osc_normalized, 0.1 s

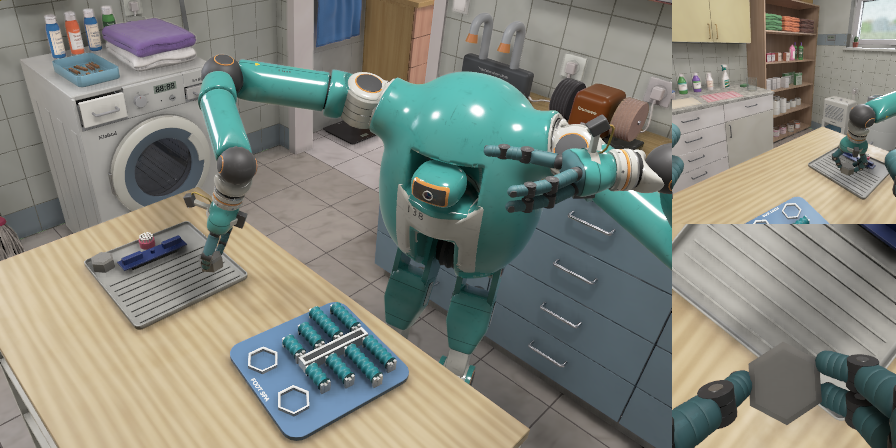R 460 -379 101, 11 -29 -95, -94 -35 0, 39, tips 0 -28 145, 12 28 146, -12 28 146. L 444 175 454, 46 -88 -7, -89 -46 -3, 126, tips 0 75 145, 12 -74 147, -12 -74 147. Base. Camera 1205 297 855, -73 -38 -56, -47 88 3

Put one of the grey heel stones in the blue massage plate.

[0.072, 0.132, 0.000, -0.002, 0.003, 0.077, 0.62, 0.000, 0.000, 0.000, 0.000, 0.000, 0.000, 0.000, 0.000, 0.000, 0.000, 0.000, 0.000, 0.000, 0.000, 0.000, -1.00, 0.000, 0.000, 0.000, 0.000, 0.000, 0.000, 0.000, 0.000, 0.000, 0.000, 0.000, 0.000]
